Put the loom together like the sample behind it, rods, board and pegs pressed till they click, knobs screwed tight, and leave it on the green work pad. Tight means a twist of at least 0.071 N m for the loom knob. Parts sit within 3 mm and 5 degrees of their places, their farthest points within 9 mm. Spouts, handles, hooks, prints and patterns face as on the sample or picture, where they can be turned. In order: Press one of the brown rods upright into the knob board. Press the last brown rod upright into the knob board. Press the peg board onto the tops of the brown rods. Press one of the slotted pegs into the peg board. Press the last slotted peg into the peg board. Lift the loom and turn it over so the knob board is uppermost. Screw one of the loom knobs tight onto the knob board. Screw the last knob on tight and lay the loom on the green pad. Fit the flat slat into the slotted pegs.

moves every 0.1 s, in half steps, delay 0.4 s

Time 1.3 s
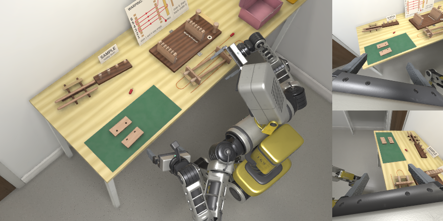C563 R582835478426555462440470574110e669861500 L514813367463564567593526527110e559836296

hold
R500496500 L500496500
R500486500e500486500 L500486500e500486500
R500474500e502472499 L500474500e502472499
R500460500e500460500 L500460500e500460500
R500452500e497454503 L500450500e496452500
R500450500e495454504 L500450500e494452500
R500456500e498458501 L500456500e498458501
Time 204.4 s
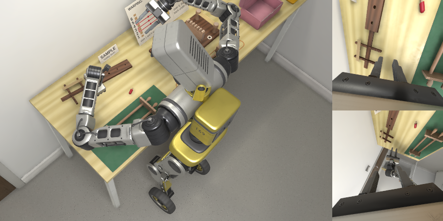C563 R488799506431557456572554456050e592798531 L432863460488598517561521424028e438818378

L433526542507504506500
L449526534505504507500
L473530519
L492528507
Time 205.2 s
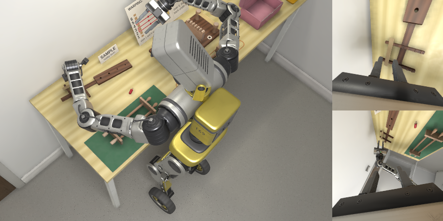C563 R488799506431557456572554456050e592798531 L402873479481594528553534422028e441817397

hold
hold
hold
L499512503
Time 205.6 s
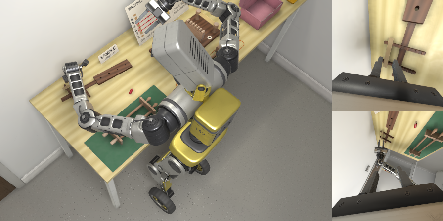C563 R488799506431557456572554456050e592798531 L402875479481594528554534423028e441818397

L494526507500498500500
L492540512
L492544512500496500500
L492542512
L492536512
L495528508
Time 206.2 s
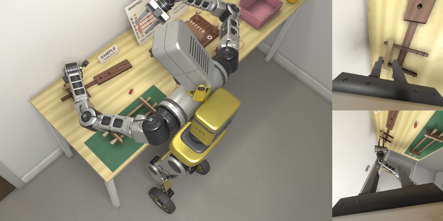C563 R488799506431557456572554456050e592798531 L402879480481594528554534423028e442819399

L496520506
hold
hold
L500502500501500502483
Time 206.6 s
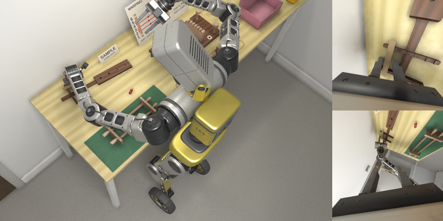C563 R488799506431557456572554456050e592798531 L400887483481594528555534424028e446821406

hold
L500502500500500500500
hold
hold
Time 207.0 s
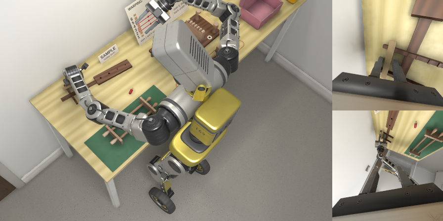C563 R488799506431557456572554456050e592798531 L400889483480594528555534424028e447821408

hold
L498484501
L498464501
L500440500500506500500
L505430496500514500500
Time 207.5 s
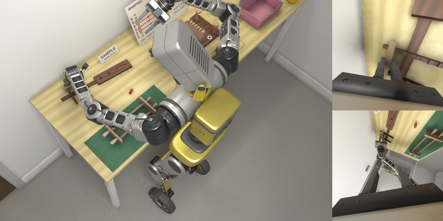C563 R488799506431557456572554456050e592798531 L400889483480594528555534424016e447821408

L517430470500526500500e471490440
L532438439500536500500
L543452411499542498500
L550464400499544498500
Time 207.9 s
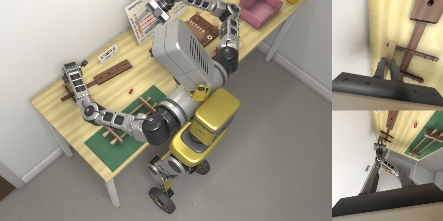C563 R488799506431557456572554456050e592798531 L400880483481594529553534422016e445819405

L555472396499544498500
L556476393499546498500
L556484393499546498500
L555492392499546498500
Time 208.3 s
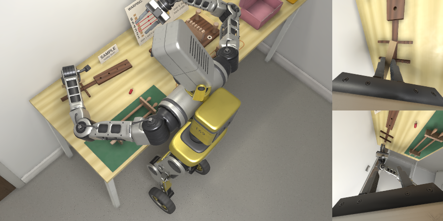C563 R488799506431557456572554456050e592798531 L407868469488594533530535411016e438817387

L557500391499544498500
L557506391499544498500
L555514392499546498500
L553522392499546498500
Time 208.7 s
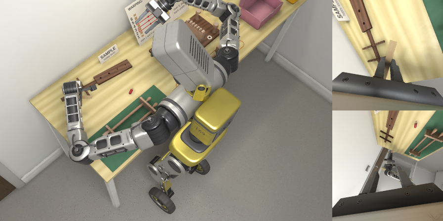C563 R488799506431557456572554456050e592798531 L419863447499594535500535406016e438814361

L553528392500544500500
L554532394500544500500
L551534402499542498500
L545536415499538498500
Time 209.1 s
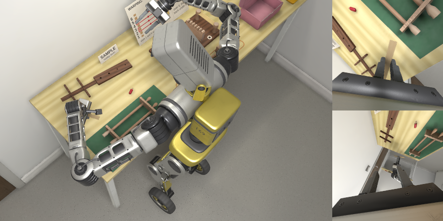C563 R488799506431557456572554456050e592798531 L431865424511594533469534411016e444805339

L533544445500528500500
L522550474498520501500
L513544495
L508532503500504500500
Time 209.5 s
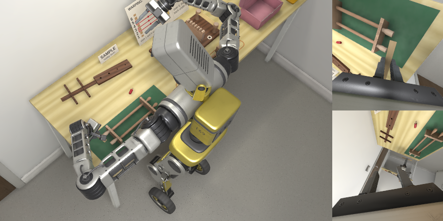C563 R488799506431557456572554456050e592798531 L442871402521594528444535425016e452793325

L503518503
L501508502
hold
hold
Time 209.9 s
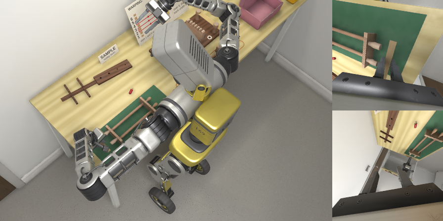C563 R488799506431557456572554456050e592798531 L446881397524594525435534432016e453792324

hold
L500500500
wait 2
L507502508
L516504515
L518504519
L515504516
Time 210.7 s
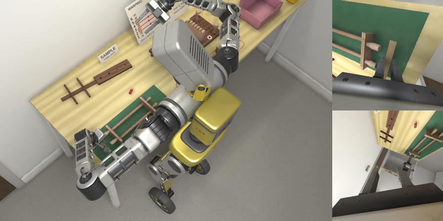C563 R488799506431557456572554456050e592798531 L446882397524594525435534433016e452794325

L511502511
L509500507
L507502506
L505502507
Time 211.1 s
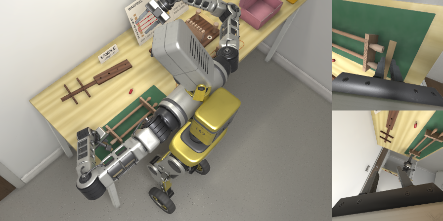C563 R488799506431557456572554456050e592798531 L449883400524594525435534433016e452796326

L507500506
L507498508
L510500509
L508500510
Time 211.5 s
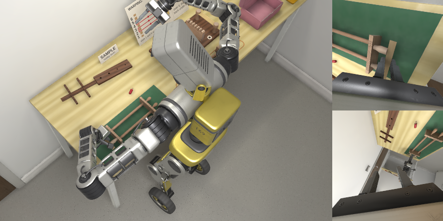C563 R488799506431557456572554456050e592798531 L451883402524594525435534433016e451797326

L507500506
hold
hold
L501500502
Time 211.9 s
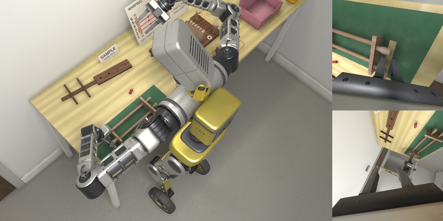C563 R488799506431557456572554456050e592798531 L452883404524594525435534433016e451799327

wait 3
L501500502500500500510
L501500502500500500508
L500500500
hold
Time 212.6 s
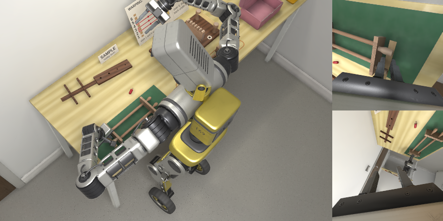C563 R488799506431557456572554456050e592798531 L453883404524594525435534433016e451799327

L499490496
L493474492
L483454494
L470442499
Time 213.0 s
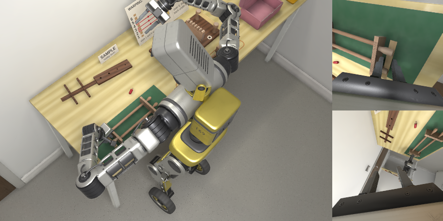C563 R488799506431557456572554456050e592798531 L453883405524594525435534433024e451799328

L458440507500500500527
L451448518
L455460521
L465472520
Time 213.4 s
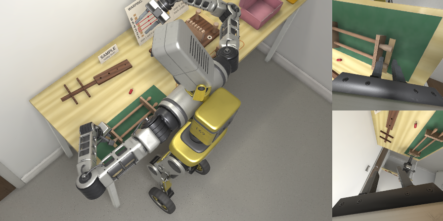C563 R488799506431557456572554456050e592798531 L451876404524594525435534433024e451796326

L477482513
hold
hold
hold
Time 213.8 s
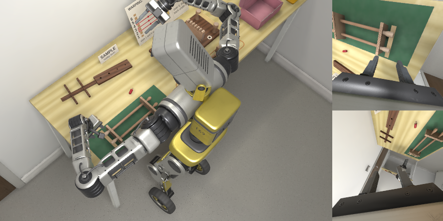C563 R488799506431557456572554456050e592798531 L441866407524594525435534433051e450795327

hold
hold
hold
hold
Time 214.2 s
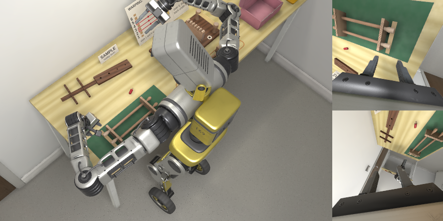C563 R488799506431557456572554456050e592798531 L439864408524594525435534433051e449797328

hold
hold
hold
hold
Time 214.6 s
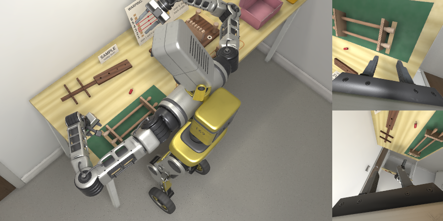C563 R488799506431557456572554456050e592798531 L439865408524594525435534433051e449797328

hold
hold
hold
hold
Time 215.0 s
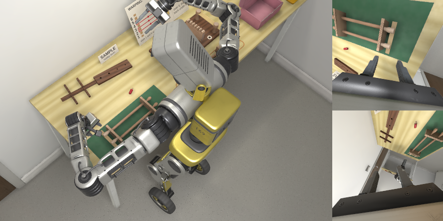C563 R488799506431557456572554456050e592798531 L439865408524594525435534433051e449797328

done
